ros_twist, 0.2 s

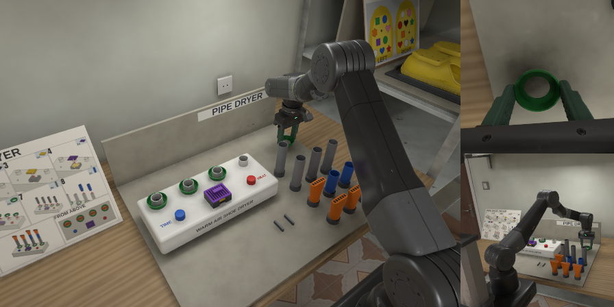R 690 -278 55, 0 1 -100, 0 100 1, 56. Base. Camera 44 415 743, 64 -43 -63, -56 -83 0

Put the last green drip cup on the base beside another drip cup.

twist: {linear: {x: -0.029, y: 0.141, z: 0.145}, angular: {x: 0.00, y: 0.00, z: 0.00}}
gripper: {position: 0.051}
cmd_vel: {linear: {x: 0.000, y: 0.000}, angular: {z: 0.00}}
